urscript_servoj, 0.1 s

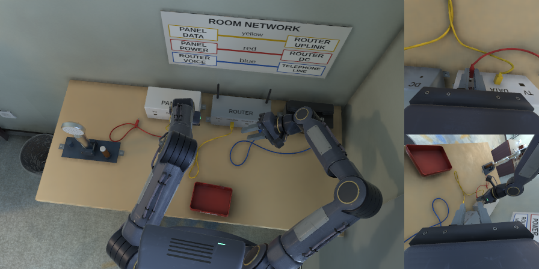R joints 30 39 34 89 11 61 13, 504 -116 240, -4 78 -63, 35 60 72, 29. L joints -33 68 -44 78 29 39 -8, 599 120 54, 18 0 -98, -2 100 0, 10. Torso joints 550. Base. Camera -26 -39 1471, 38 6 -92, 13 -99 -1
servoj([0.5170, 0.6806, 0.5995, 1.5470, 0.1987, 1.0670, 0.2244]) # right
rq_move(188) # right
servoj([-0.5679, 1.1823, -0.7613, 1.3637, 0.5058, 0.6820, -0.1483]) # left
rq_move(231) # left
set_torso([0.550])
set_base([0.000, 0.000, 0.0000])

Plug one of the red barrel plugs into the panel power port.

servoj([-0.5591, 1.1920, -0.7624, 1.3357, 0.5032, 0.6969, -0.1425]) # left
rq_move(255) # left
